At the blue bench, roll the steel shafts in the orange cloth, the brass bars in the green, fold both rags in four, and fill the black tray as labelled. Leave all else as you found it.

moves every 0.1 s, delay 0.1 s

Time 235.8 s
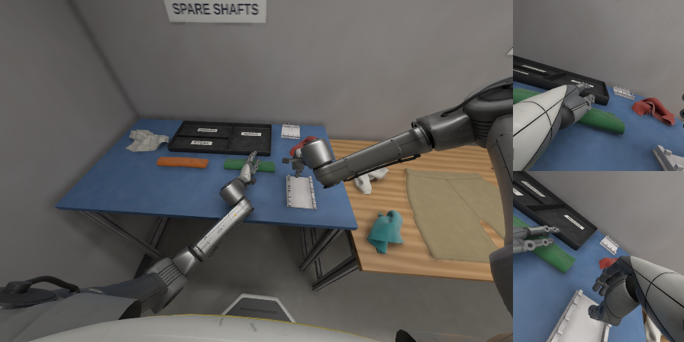C548 R542637372500600501507499600026t515530634i525572635m507572635r488572632e609537317 L509654386574556538531521407039t531395601i529345605m505335610r480344605e435643269 E505548

L499493498r496502503
L499487497
L499482495r499501501
L499481492r503500499e490498504
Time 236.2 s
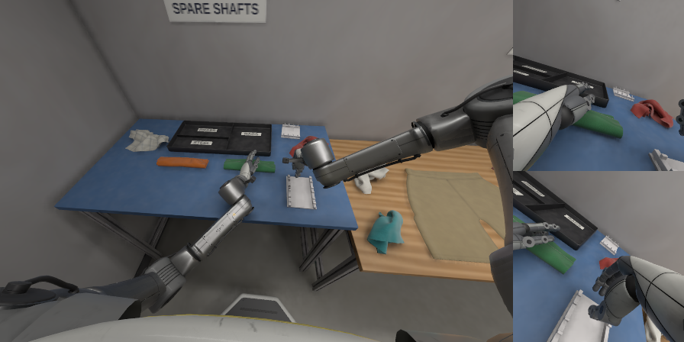C548 R542637372500600501507499600026t515530634i525572635m507572635r488572632e609537317 L508651385575555537532520407039t531395601i529345605m505335610r476345608e434643269 E505548

L499484486r504498497
L499489481
L498495478r502498499
L497500477
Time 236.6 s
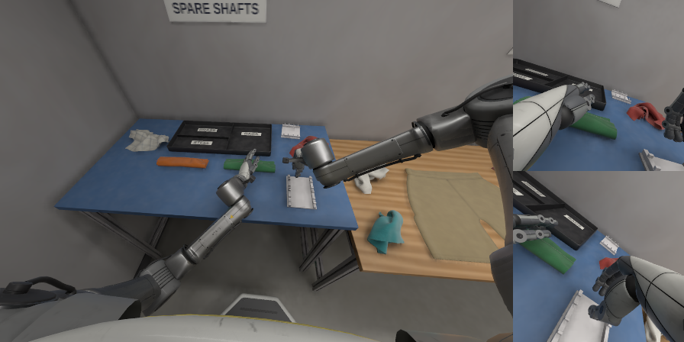C548 R542636372500600501507499600026t515530634i525572635m507572635r488572632e610537317 L508645378575555537532519407039t531395601i529345605m505335610r480343605e430643265 E505548

L498503481
L499506487r500499499
L500509493r500498498
L500510497
